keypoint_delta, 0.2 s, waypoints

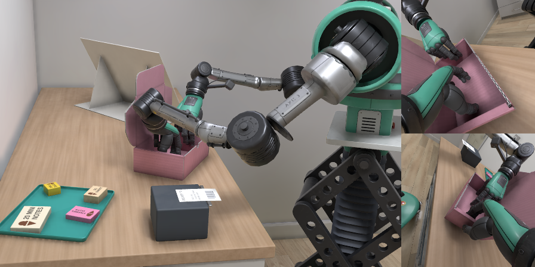R -5 504 1447, -1 100 -3, -32 -3 -95, 4, tips 15 38 123, 23 57 125, 6 57 124, -10 43 56, -22 41 51. L -66 526 1320, 1 100 0, -34 0 -94, 66, tips 15 -6 124, 23 -87 125, 6 -86 125, -10 -40 66, -21 -40 59. Base. Camera 1403, 1 31 95, 100 -5 0

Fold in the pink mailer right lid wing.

R497502501500500496503501505t500504498i500498499m499497499r500500501l501500501 L499513497502501497505500505t500499500i500500500m501498501r500500500l500500500 B500500500
